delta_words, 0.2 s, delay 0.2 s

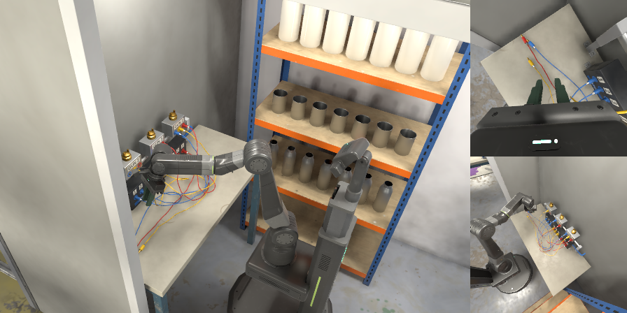R -303 1269 1165, -31 93 -21, -57 -1 82, 24. Base. Camera 2256, 3 66 75, 100 -4 0

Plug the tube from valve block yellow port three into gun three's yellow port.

R left 11 down 56 near 51 tipnear 1 ccw 17 B500500500
